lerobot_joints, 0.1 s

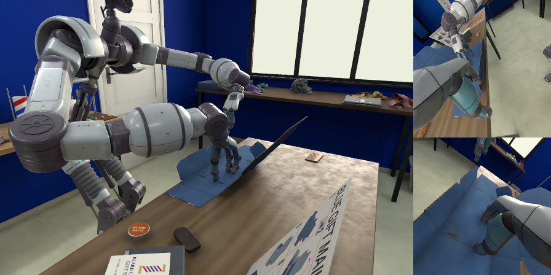R joints 74 53 -58 106 80 -61 -27, 663 -174 25, -1 -4 -100, 36 93 -4, 69, tips 22 14 153, 29 103 154, 6 103 154. L joints 99 61 -85 112 105 -54 -47, 610 170 91, 1 -2 -100, -4 100 -2, 48, tips 22 -11 153, 22 -105 155, 9 -54 92. Torso joints 440. Base. Camera 853 -1024 461, -27 90 -33, 96 29 1
{"right_j1.pos": 73.9, "right_j2.pos": 52.8, "right_j3.pos": -57.5, "right_j4.pos": 106.2, "right_j5.pos": 80.1, "right_j6.pos": -61.2, "right_j7.pos": -26.8, "right_grip.pos": 58, "right_thumb_x.pos": 21.6, "right_thumb_y.pos": 13.6, "right_thumb_z.pos": 153.2, "right_index_x.pos": 29.5, "right_index_y.pos": 102.5, "right_index_z.pos": 154.4, "right_middle_x.pos": 5.6, "right_middle_y.pos": 102.9, "right_middle_z.pos": 154.4, "left_j1.pos": 99.2, "left_j2.pos": 60.5, "left_j3.pos": -84.6, "left_j4.pos": 111.7, "left_j5.pos": 104.6, "left_j6.pos": -54.2, "left_j7.pos": -46.6, "left_grip.pos": 40, "left_thumb_x.pos": 21.7, "left_thumb_y.pos": -10.8, "left_thumb_z.pos": 153.2, "left_index_x.pos": 21.8, "left_index_y.pos": -104.6, "left_index_z.pos": 154.9, "left_middle_x.pos": 8.7, "left_middle_y.pos": -54.1, "left_middle_z.pos": 92.3, "t1.pos": 440.4, "forward.pos": 0.0, "left.pos": 0.0, "turn_left.pos": 0.0}

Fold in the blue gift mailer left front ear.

{"right_j1.pos": 74.2, "right_j2.pos": 52.2, "right_j3.pos": -58.6, "right_j4.pos": 105.7, "right_j5.pos": 78.6, "right_j6.pos": -62.5, "right_j7.pos": -26.1, "right_grip.pos": 59, "right_thumb_x.pos": 21.5, "right_thumb_y.pos": 13.7, "right_thumb_z.pos": 153.2, "right_index_x.pos": 30.3, "right_index_y.pos": 106.1, "right_index_z.pos": 155.5, "right_middle_x.pos": 5.7, "right_middle_y.pos": 102.1, "right_middle_z.pos": 155.3, "left_j1.pos": 96.3, "left_j2.pos": 59.4, "left_j3.pos": -86.1, "left_j4.pos": 109.8, "left_j5.pos": 103.2, "left_j6.pos": -51.8, "left_j7.pos": -48.5, "left_grip.pos": 42, "left_thumb_x.pos": 21.7, "left_thumb_y.pos": -9.0, "left_thumb_z.pos": 153.2, "left_index_x.pos": 21.8, "left_index_y.pos": -106.9, "left_index_z.pos": 154.9, "left_middle_x.pos": 8.6, "left_middle_y.pos": -54.6, "left_middle_z.pos": 92.1, "t1.pos": 440.0, "forward.pos": 0.1, "left.pos": -0.1, "turn_left.pos": 0.0}
